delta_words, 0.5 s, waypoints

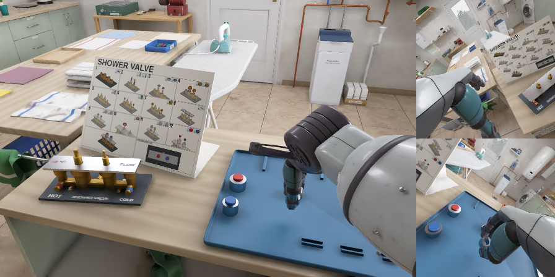R 188 474 537, 0 100 0, 30 0 95, 21, tips 21 37 153, 33 78 154, 9 80 154. L -562 232 646, 0 100 0, -22 0 -98, 119, tips 21 14 152, 30 -130 154, 6 -130 154. Camera 547, 0 51 86, 100 1 0

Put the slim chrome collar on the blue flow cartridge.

R left 181 up 42 away 45 ccw 5 close 15t502520494i498489497m500490496 L left 1
